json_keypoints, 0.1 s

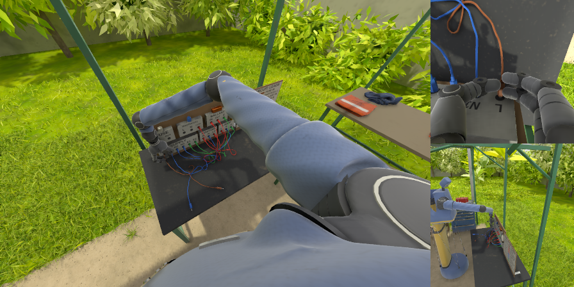R 799 59 89, 5 -7 -100, -11 99 -8, 1, tips 0 -14 159, 15 8 160, -15 11 161. Base. Head -23 49. Camera 131 -34 911, 60 -26 -76, -40 -92 0
{"arm": {"points": [792.9, 67.6, 208.1, 800.5, 48.3, 89.4, 798.2, 69.5, 87.7], "thumb": [0.0, -14.3, 159.1], "index": [15.2, 8.2, 160.2], "middle": [-15.2, 10.9, 161.0]}, "base": [0.0, 0.0, 0.000], "head": [-0.407, 0.851]}

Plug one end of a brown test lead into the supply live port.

{"arm": {"points": [800.4, 68.6, 212.0, 808.5, 50.1, 93.3, 806.3, 69.9, 91.8], "thumb": [0.0, 6.7, 143.8], "index": [15.2, -9.2, 149.1], "middle": [-15.2, -8.0, 149.3]}, "base": [0.1, 0.0, 0.000]}
